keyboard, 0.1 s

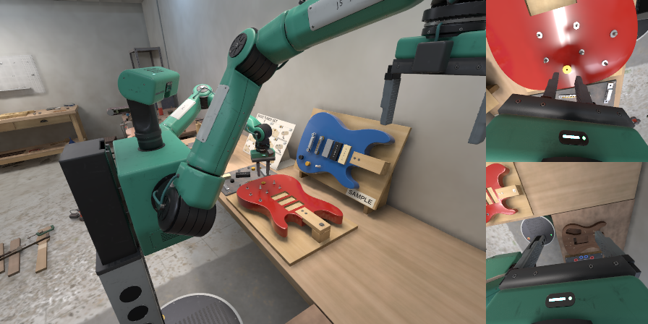R 271 113 346, 0 100 0, 49 0 -87, 110. L 65 533 1024, -1 100 -1, -99 -1 -12, 33. Base. Camera 655, -3 41 91, 100 6 0

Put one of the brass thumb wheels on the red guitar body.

L> f2
